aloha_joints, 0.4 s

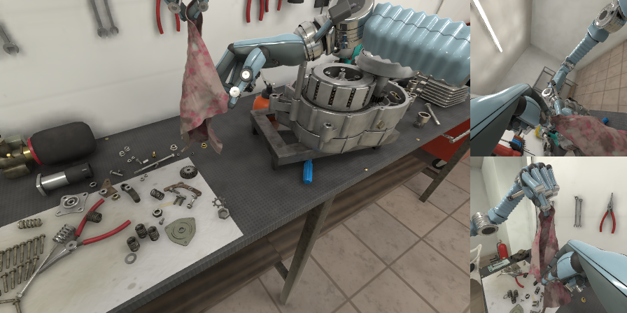R joints 69 80 -52 90 147 -60 -15, 510 -140 1144, -47 48 -74, 68 74 5, 0, tips 17 80 126, 19 92 128, 6 70 81, -9 63 59, -22 63 51. L joints 93 33 -30 64 117 -80 -62, 540 -96 1285, 26 -36 -90, 35 90 -26, 0, tips 15 -78 126, 19 -89 127, 7 -72 68, -10 -65 58, -22 -63 51. Torso joints 391. Head -19 41. Camera 126 -27 1356, 71 -24 -66, -32 -95 0
[1.615, 0.583, -0.518, 1.112, 2.049, -1.401, -1.089, 0.00, 0.015, -0.078, 0.126, 0.019, -0.089, 0.127, 0.007, -0.072, 0.068, -0.010, -0.065, 0.058, -0.022, -0.063, 0.051, 1.198, 1.394, -0.909, 1.578, 2.562, -1.045, -0.254, 0.00, 0.017, 0.080, 0.126, 0.019, 0.092, 0.128, 0.006, 0.070, 0.081, -0.009, 0.063, 0.059, -0.022, 0.063, 0.051, 0.391, -0.325, 0.721]

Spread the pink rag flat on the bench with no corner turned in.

[1.615, 0.583, -0.518, 1.112, 2.049, -1.401, -1.090, 0.00, 0.018, -0.094, 0.119, 0.022, -0.072, 0.119, 0.007, -0.070, 0.068, -0.010, -0.065, 0.058, -0.021, -0.062, 0.051, 1.197, 1.394, -0.909, 1.578, 2.562, -1.044, -0.254, 0.00, 0.018, 0.100, 0.117, 0.023, 0.069, 0.118, 0.008, 0.069, 0.078, -0.010, 0.064, 0.058, -0.021, 0.063, 0.050, 0.391, -0.325, 0.721]
